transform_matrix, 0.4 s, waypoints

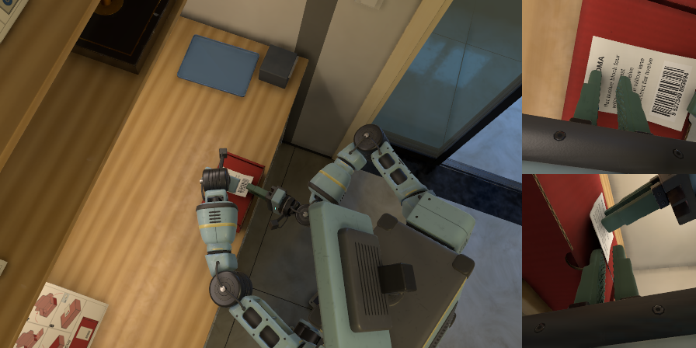R 543 -88 94, 97 16 -18, 18 3 98, 10. L 629 -57 88, 12 -33 -94, -95 -31 -1, 18. Base. Camera 296 336 1591, 16 -30 -94, -78 -63 7
right matrix: -0.166 0.176 0.970 0.543 0.986 0.031 0.163 -0.088 -0.001 0.984 -0.179 0.094; gripper: 0.010
left matrix: 0.290 -0.949 0.121 0.629 -0.891 -0.314 -0.328 -0.057 0.350 -0.012 -0.937 0.088; gripper: 0.018
base: 0.000 0.000 0.000

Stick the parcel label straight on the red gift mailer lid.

right matrix: -0.156 0.172 0.973 0.532 0.988 0.030 0.153 -0.090 -0.003 0.985 -0.175 0.094
left matrix: 0.292 -0.950 0.114 0.629 -0.891 -0.314 -0.327 -0.057 0.346 -0.006 -0.938 0.082
